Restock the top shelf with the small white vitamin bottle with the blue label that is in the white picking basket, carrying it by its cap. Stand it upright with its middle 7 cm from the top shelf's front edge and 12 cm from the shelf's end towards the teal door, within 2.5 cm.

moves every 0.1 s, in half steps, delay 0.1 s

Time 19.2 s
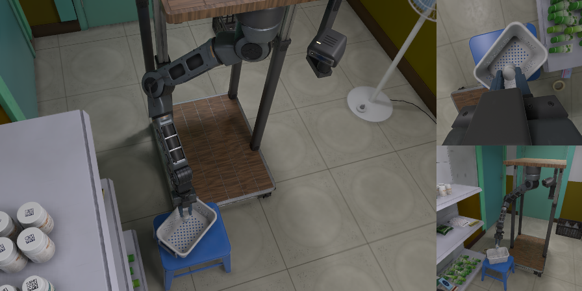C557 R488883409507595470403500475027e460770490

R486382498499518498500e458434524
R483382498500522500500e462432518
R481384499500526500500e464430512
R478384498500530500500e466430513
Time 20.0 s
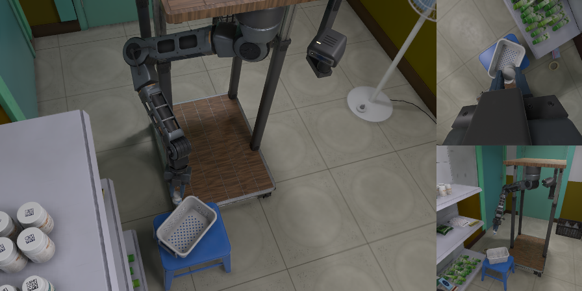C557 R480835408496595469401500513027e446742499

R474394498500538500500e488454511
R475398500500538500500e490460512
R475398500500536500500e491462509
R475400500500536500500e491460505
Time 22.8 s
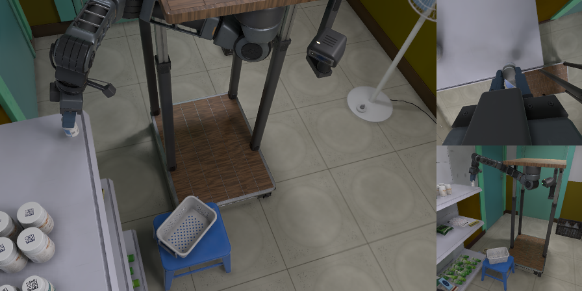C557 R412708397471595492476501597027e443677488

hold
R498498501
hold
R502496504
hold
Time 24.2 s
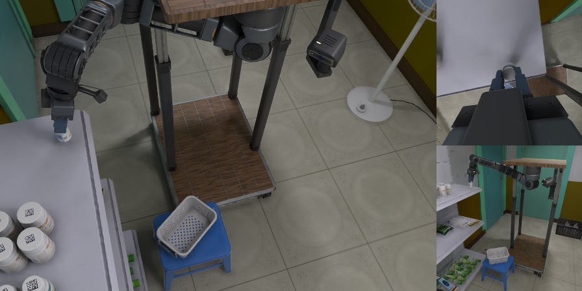C557 R408712394471595492475500597027e442679485

R495528496
R499518498e499506503
R501508502
hold
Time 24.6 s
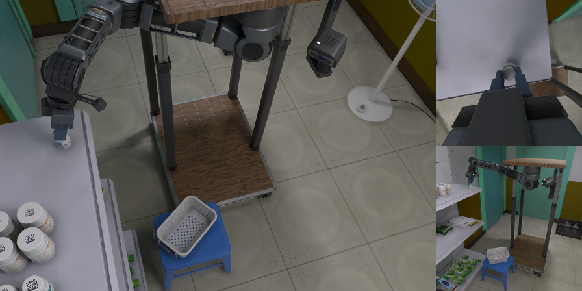C557 R407717393471595492474500597027e441683484

hold
R501502502500500500517
hold
hold
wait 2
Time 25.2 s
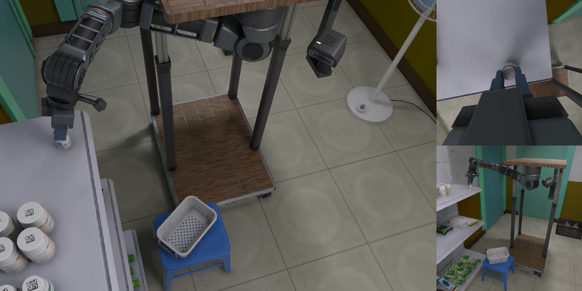C557 R407717393471595492474500597027e441682484

R502500504
hold
hold
R502488504
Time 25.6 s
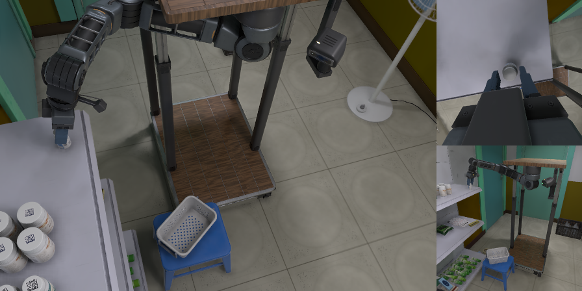C557 R407718393471595492474500597044e441683484

R507476505
R517458507500500500536
R528440510
R538428512
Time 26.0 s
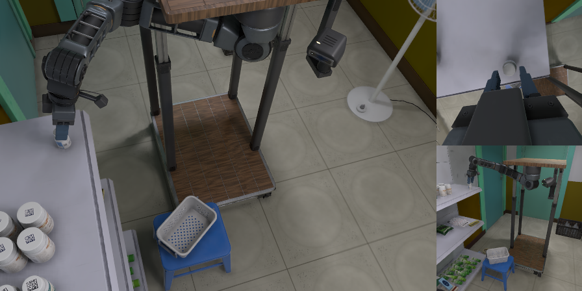C557 R409712393471595492474500597044e442681484

R544428515e508474503
R543438513e504488500
R533458512e502494499
R523476508
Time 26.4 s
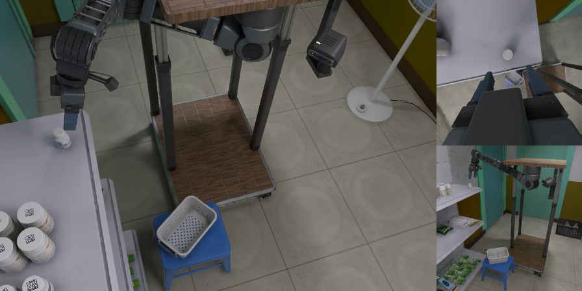C557 R417699396471595492474500597076e443676484

R510488506
hold
hold
hold
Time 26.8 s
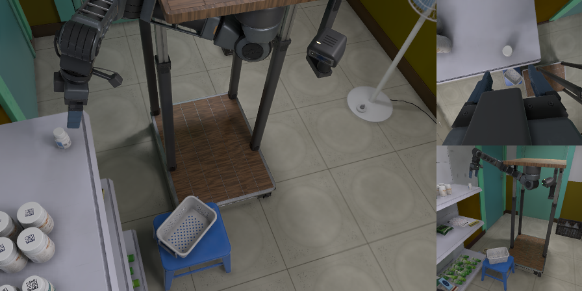C557 R419698396471595492474500597080e443675485

hold
hold
hold
hold
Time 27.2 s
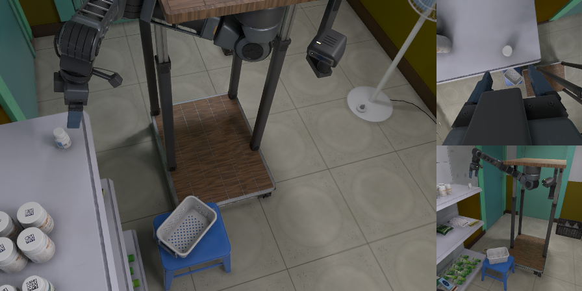C557 R419698396471595492474500597080e444675484

hold
hold
hold
hold
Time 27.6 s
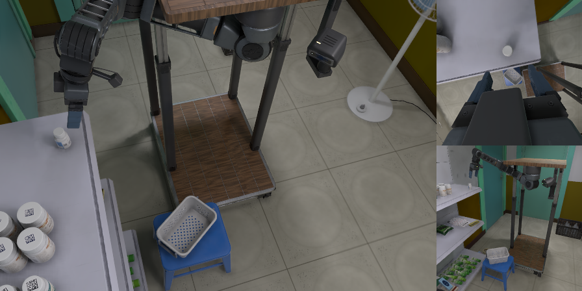C557 R419698396471595492474500597080e444675484

done
